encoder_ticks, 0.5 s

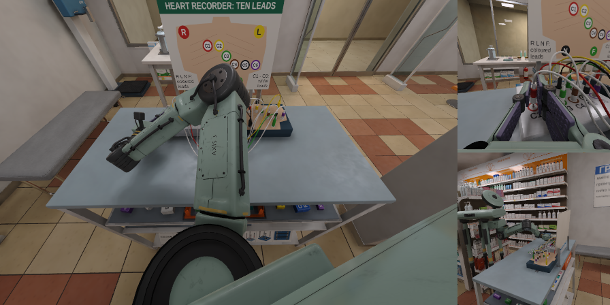R joints 29 113 -115 120 27 -112 -55, 810 25 969, 82 -57 -3, -57 -82 2, 11. Torso joints 618. Base. Camera 228 -27 1344, 60 -23 -76, -36 -93 0
2378,3333,740,3410,2359,771,1419,11,618,0,0,2048

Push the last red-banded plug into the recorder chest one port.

2401,3327,788,3409,2417,807,1395,0,618,0,0,2048
